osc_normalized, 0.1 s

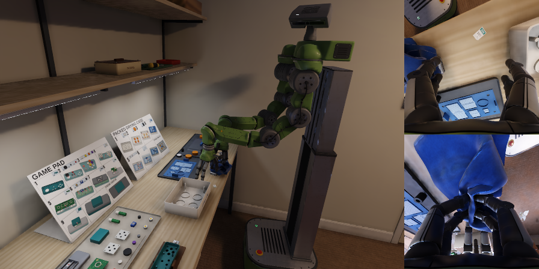R 456 75 52, 9 22 -97, -92 38 0, 1, tips 18 -7 145, 18 10 145, -18 8 145, -18 -8 145. L 506 199 53, 0 0 -100, 49 87 0, 121, tips 18 71 147, 18 -66 148, -18 -69 147, -18 71 147. Base. Camera 399 1378 730, 11 -93 -35, -99 -13 3

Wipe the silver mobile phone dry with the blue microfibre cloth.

[0.030, 0.072, 0.019, -0.123, 0.054, 0.000, 1.00, 0.000, 0.000, 0.000, 0.000, 0.000, 0.000, 0.000, 0.000, 0.000, 0.000, 0.000, 0.000, 0.011, 0.024, 0.028, -0.003, -0.001, -0.195, -0.99, 0.000, 0.000, 0.000, 0.000, 0.000, 0.000, 0.000, 0.000, 0.000, 0.000, 0.000, 0.000, 0.000, 0.000, 0.000]
